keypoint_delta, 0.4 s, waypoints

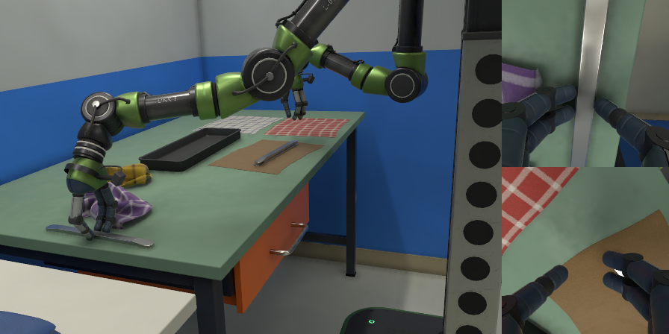R 129 307 1657, 0 100 0, 51 0 -86, 33, tips 0 -26 146, 12 25 147, -12 24 146. L -339 387 919, 0 100 0, -41 0 -91, 18, tips 0 18 145, 12 -18 147, -12 -18 147. Base. Camera 1204, -1 28 96, 100 5 0

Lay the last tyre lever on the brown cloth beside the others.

R500500500497500503503500496t500500500i500500500m500500500 L508501479507500513494500486t500496499i500503498m500504499 B500500500
